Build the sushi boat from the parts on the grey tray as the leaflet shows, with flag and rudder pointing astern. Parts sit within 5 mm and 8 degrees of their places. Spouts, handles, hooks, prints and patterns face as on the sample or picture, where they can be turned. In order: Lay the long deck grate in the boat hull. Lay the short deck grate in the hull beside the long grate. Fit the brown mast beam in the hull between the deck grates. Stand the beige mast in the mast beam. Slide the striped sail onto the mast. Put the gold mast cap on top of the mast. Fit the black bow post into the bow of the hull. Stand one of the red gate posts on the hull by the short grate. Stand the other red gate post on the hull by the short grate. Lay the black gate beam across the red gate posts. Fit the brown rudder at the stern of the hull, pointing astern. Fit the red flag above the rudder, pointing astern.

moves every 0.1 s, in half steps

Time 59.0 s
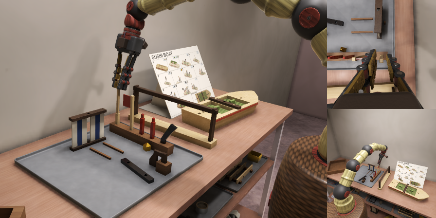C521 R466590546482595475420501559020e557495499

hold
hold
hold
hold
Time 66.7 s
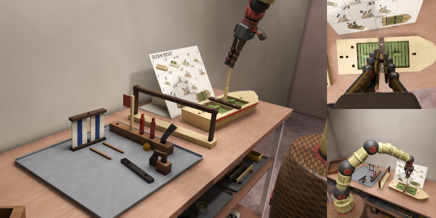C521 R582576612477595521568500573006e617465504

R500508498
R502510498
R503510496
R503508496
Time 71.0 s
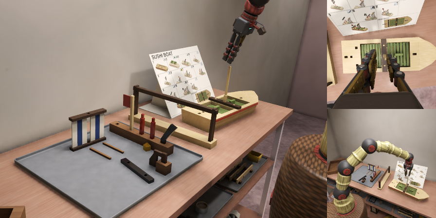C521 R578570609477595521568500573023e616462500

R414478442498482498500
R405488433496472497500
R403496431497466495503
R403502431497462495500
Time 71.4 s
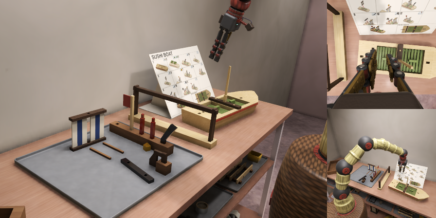C521 R563567599476596516557500582023e610460495

R403504431497460495504
R403506431496460497500
R403510431498460498506
R403512431499460496500
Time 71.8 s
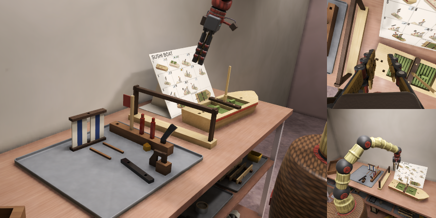C521 R541569584476597507530500595029e602460493

R403512431499462496500
R403512431499462496500
R403512431499462496505
R405514431499460496500
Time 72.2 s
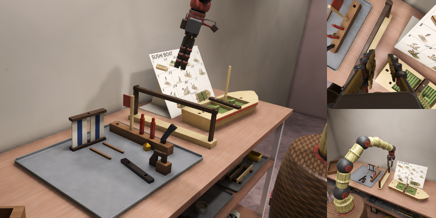C521 R521573571479598501504500600032e592463491

R405516431501460496503
R405516433501460496500
R405516431501462496500
R405516431501462496500
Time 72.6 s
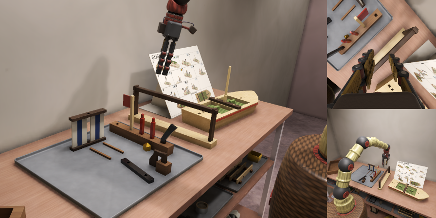C521 R502576557484599496476500597035e581468490

R405518431501462496504
R405518433503460496500
R405522433503460496500
R407524433503462496500
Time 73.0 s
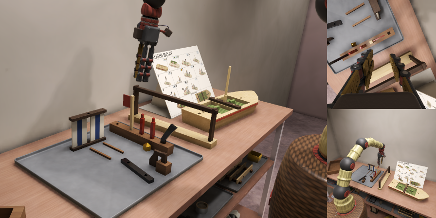C521 R482581544489599493451500587039e568475488

R407526435502462498500
R409528436502464498500
R413534436502466498500
R418538441502474498500
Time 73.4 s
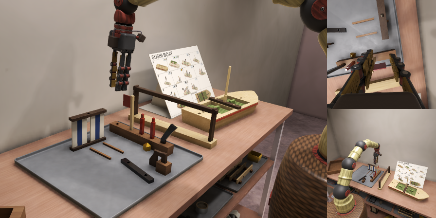C521 R463587531494600493430501572039e554485485

R429540451502482500500
R449538464
R467532477
R486524488500500502500
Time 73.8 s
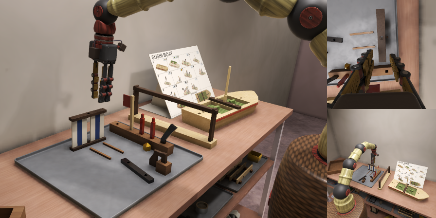C521 R452595524495600493425501566039e545495482

R495518493
hold
hold
hold
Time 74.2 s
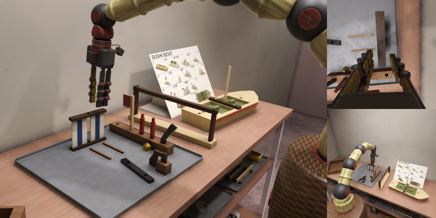C521 R450598522495600493425501566039e544496482

hold
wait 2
R504498503
R505498505
hold
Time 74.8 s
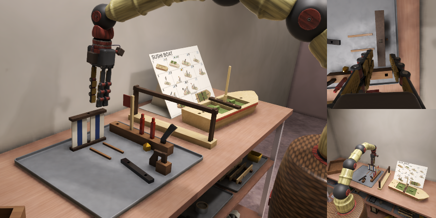C521 R450599523495600493425501566039e544497482

hold
hold
R504514501
R506530501
R506540499
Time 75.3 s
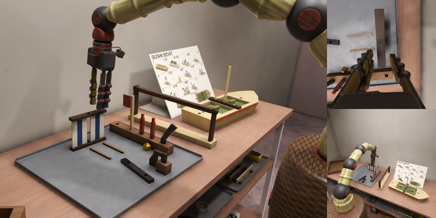C521 R451602523495600493425501566039e544498483

R504532501
R502524500
R504518501
R504508499
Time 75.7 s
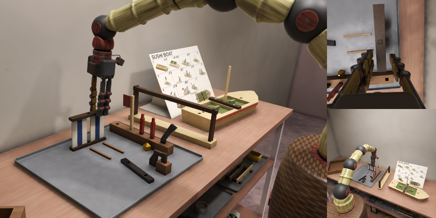C521 R451608523495600493425501566039e543500483

hold
R504496501
R504496501502500500461
hold
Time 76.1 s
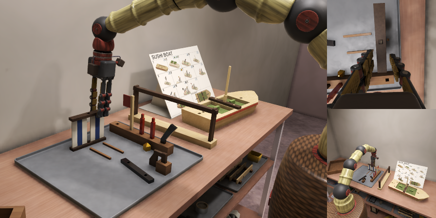C521 R451608523495600493425500566039e543500483

hold
hold
hold
hold
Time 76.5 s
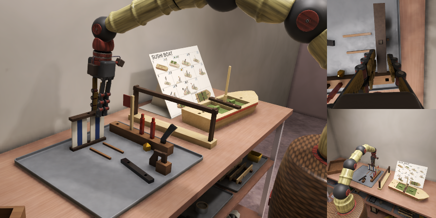C521 R451608523495600494425500566023e543500483

hold
hold
hold
hold
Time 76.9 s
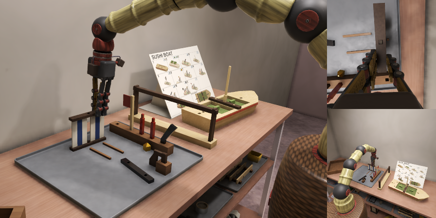C521 R451608523495600494425500566021e543500483

hold
hold
R504486501
R504476501
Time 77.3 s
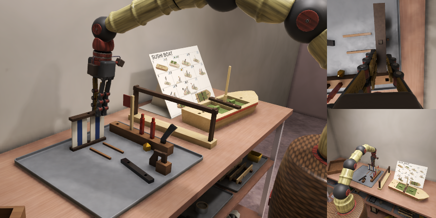C521 R451608523495600494425500566020e543500483

R502468500
R504470501
R502474500
R502480500
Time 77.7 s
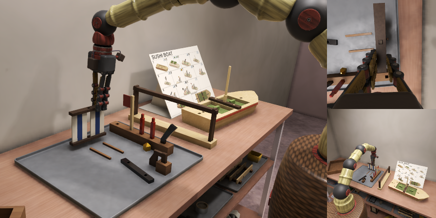C521 R451604523495600494425500566020e544498482

R502488500
hold
hold
R506476501
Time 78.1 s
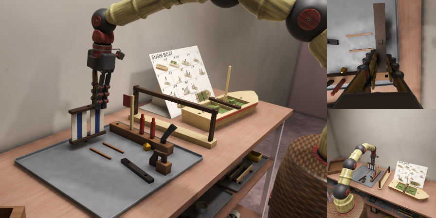C521 R451602523495600494425500566020e544498482

R506452501
R511416506500504502500
R519396507498508500500
R528382514498516500500
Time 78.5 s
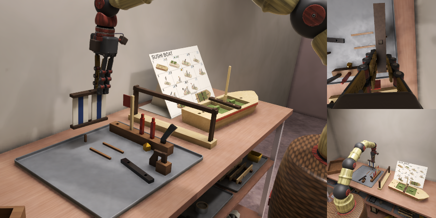C521 R453586524494600494427500568020e548490481

R537386520498524500500
R548392528500532500500
R558396533500534500500
R569404537500534498500
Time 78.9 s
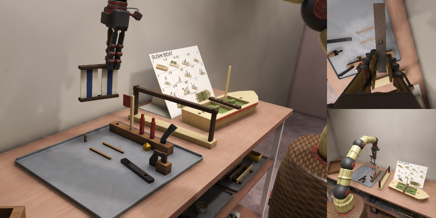C521 R460567528492600495441499581020e557479481

R577412542498534498500
R584422545498536498500
R590430550500536500500
R594438551500536500500
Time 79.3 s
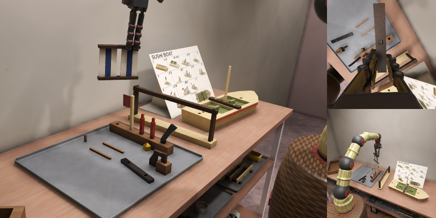C521 R478550539491600497465500594020e569468481

R597444553500534498500
R599452553500534498500
R601458556500534498500
R603464556500536498500
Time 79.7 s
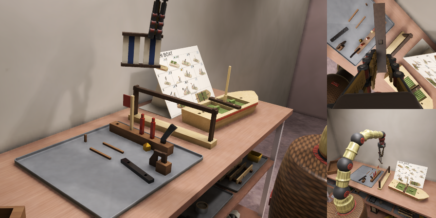C521 R498541550491600499489500599020e581460481

R603466556500536498500
R603472556500534498500
R603474556500534500500
R605480556500534500500
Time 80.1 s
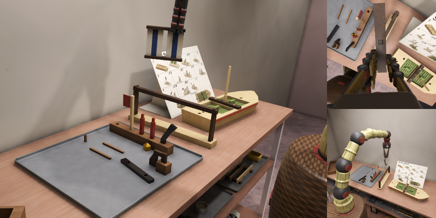C521 R518536561491600501513501599020e592456482

R605480556500536498500
R607482557500536498500
R605482556500536498500
R605486556500534498500
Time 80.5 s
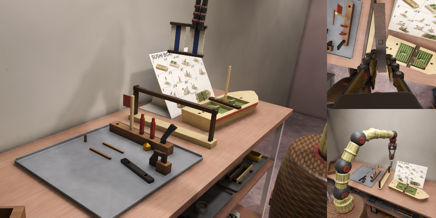C521 R539533573492600502537501593020e601453483

R605488554500534498500
R605492554500534498500
R605496554500534498500
R605506554500532498500
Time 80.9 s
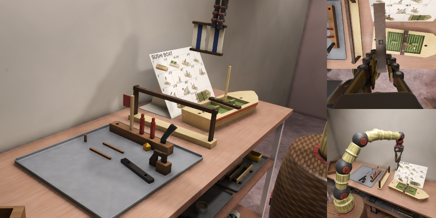C521 R560533585493600503558501582020e608453487

R601514554502528500500
R590524546502520500500
R573532537502512498500
R549538524
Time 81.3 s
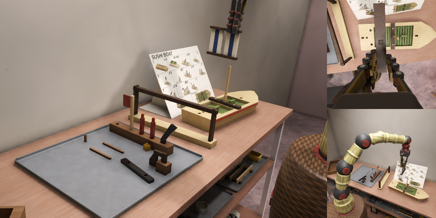C521 R577538595494600505568501573020e613454491

R528540512
R514530504
R508520499
hold
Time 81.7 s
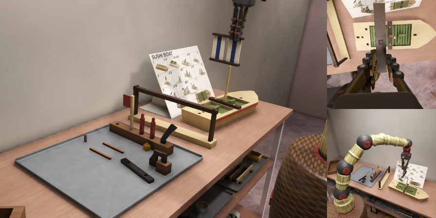C521 R580545596494600505568500574020e614456494

R503500496
R501496496
hold
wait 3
R499496494
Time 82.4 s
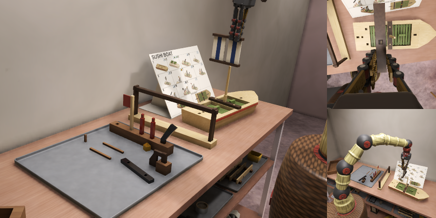C521 R580545596494600505568500574020e614456494

R497496491
hold
hold
hold
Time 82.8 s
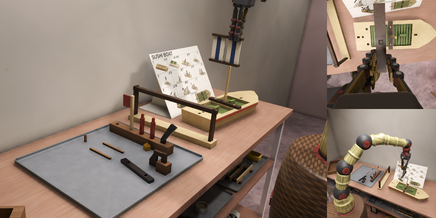C521 R579545596494600505568500574020e614456493

R513496508
R525494520
R538494532
R539494536
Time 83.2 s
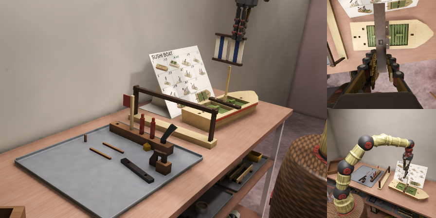C521 R583545599494600505568500574020e615457496

R536498532
R525498524
R516502513
R508506503
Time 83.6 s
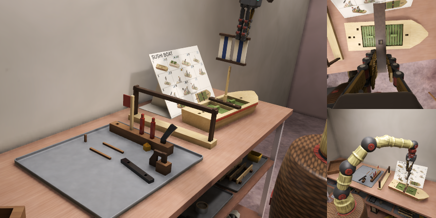C521 R589546606494600505568500574020e616460500

R504510499
R503510496
R502504498
hold
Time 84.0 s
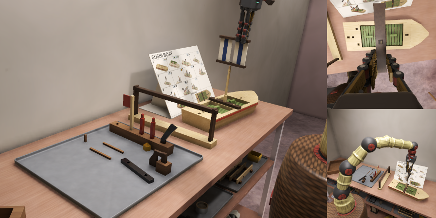C521 R589548606494600505568500574020e616460501

hold
R501496496
hold
R499500496
R499504496
R499508496
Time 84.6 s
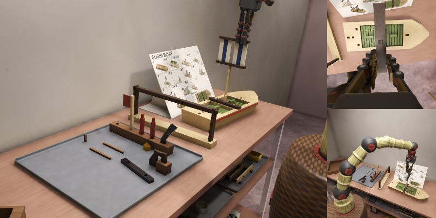C521 R589549606494600505568500574020e616460501

R501510496
R501506496
hold
hold
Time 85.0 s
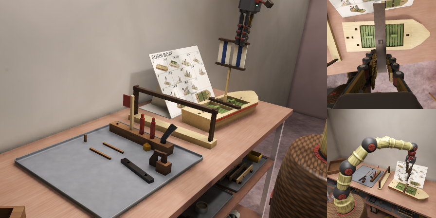C521 R589551606494600505568500574020e616461501

R501512496
R501532496
R501550496
R503554496
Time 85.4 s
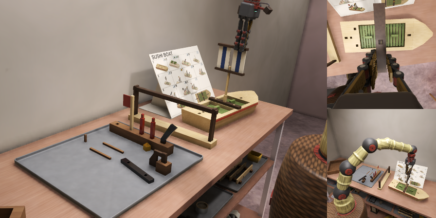C521 R589558606494600505568500574020e616462502

R503556496
R503556496
R501556496
R501554496
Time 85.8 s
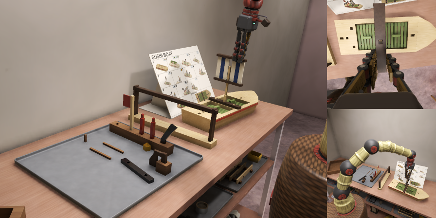C521 R589570606494600505568500574020e615465505

R501546496
R501536496
R501522496500500502500
R501514496
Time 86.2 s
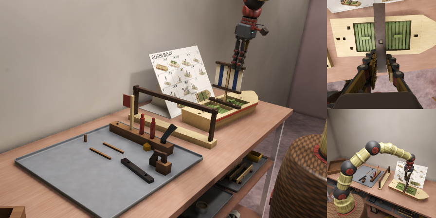C521 R589578605494600505568501574020e615467507

R503506496
hold
hold
hold
R501504496
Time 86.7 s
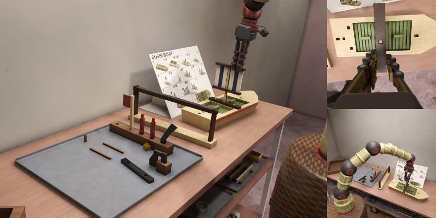C521 R589579605494600505568501574020e615467508

R499514496
R499520496
R498516498
R498510498
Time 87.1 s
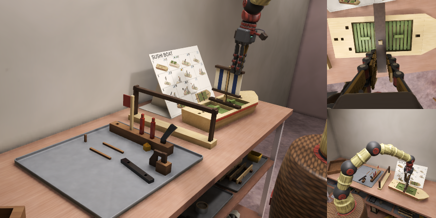C521 R589582605494600505568501574020e615469509

R501506496
R501502496
hold
R501498496500500500500
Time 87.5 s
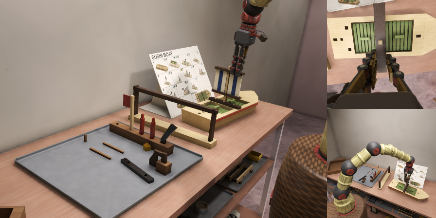C521 R589583605494600505568501574020e615469509

hold
hold
R501498496500500500516
hold
hold
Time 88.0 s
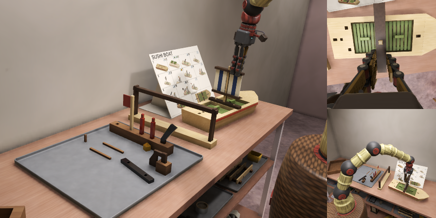C521 R589584605494600505568500573020e614469509

hold
hold
R500498498
hold
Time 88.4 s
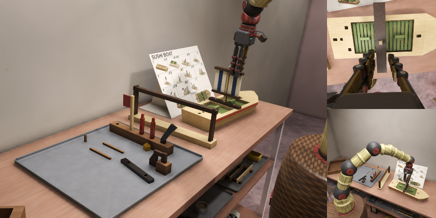C521 R589584605494600505568500574036e614469509

hold
hold
hold
R502474498
R501452496
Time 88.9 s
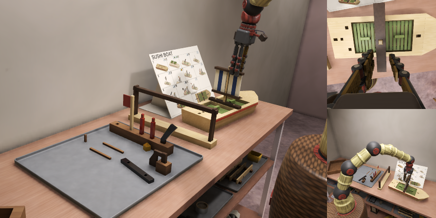C521 R589582605494600505568500574037e614469509

R497434493
R487438482
R465452462
R442470441500496500500
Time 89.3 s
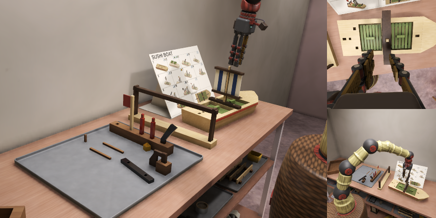C521 R584571601494600505568500574037e614464503

R425486422498488500500
R416492412498480498500
R415498408498472498500
R414500410498468500497
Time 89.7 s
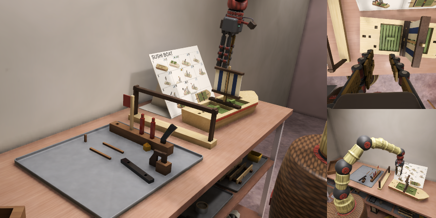C521 R569570586495600504558499581037e609459493

R414502410498466500500
R414504410498464500500
R412504410498464500500
R413504408498464500500
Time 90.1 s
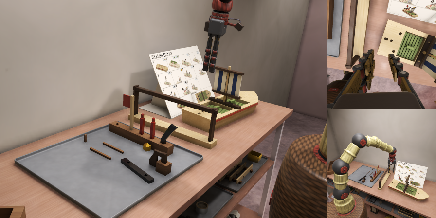C521 R550572566495600502534500594034e604456485

R412504410498466498500
R415506408498466498500
R414506410498466500500
R414506410498464500497
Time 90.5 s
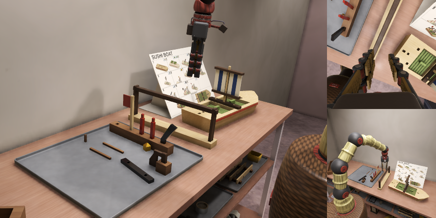C521 R533574549497600501511500599034e597456478

R414508410498464500500
R412508410498466500500
R412510412498466500500
R414512412500466500497
